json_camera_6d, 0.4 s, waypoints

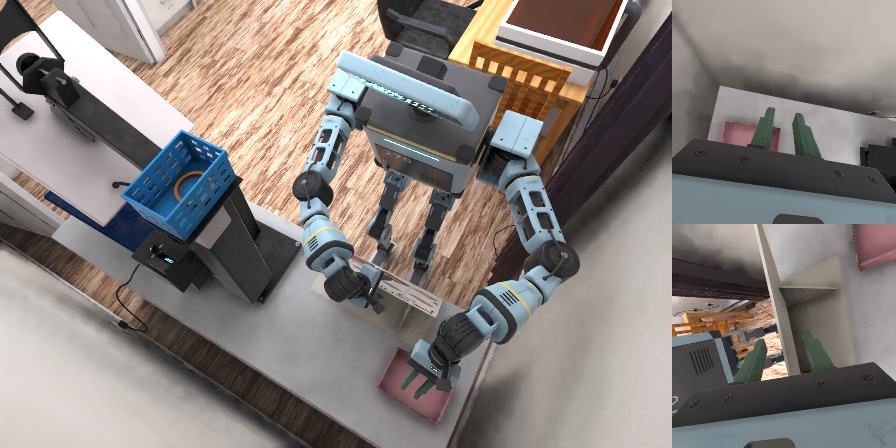R 137 183 1220, 58 15 80, -42 90 13, 50. L 181 393 1004, -43 75 50, -82 -56 15, 26. Base. Camera 2178, -6 -46 -88
{"right": {"position": [0.137, 0.183, 1.220], "rotation": [0.700, 0.406, -0.587, -0.416, 0.901, 0.128], "gripper": 0.050}, "left": {"position": [0.181, 0.393, 1.004], "rotation": [-0.389, 0.348, -0.853, -0.817, -0.558, 0.146], "gripper": 0.026}, "base": [0.000, 0.000, 0.000]}

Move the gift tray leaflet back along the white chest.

{"right": {"position": [0.114, 0.164, 1.179], "rotation": [0.700, 0.406, -0.588, -0.415, 0.901, 0.127], "gripper": 0.050}, "left": {"position": [0.182, 0.393, 1.004], "rotation": [-0.389, 0.347, -0.853, -0.817, -0.558, 0.146], "gripper": 0.026}, "base": [0.000, 0.000, 0.000]}
